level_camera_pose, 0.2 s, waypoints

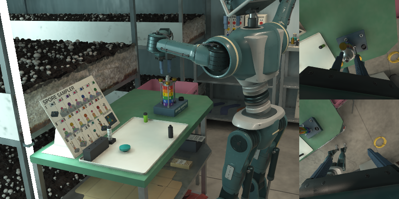R 454 337 2135, 0 100 0, 72 0 70, 110. L 59 551 2001, -2 100 0, 88 2 48, 35. Base. Camera 1653, -2 34 94, 100 6 0
R614584784500600500572500570110 L515638750498600500588502548035 B500500500

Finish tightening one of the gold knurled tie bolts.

L513638750499600500561501579035
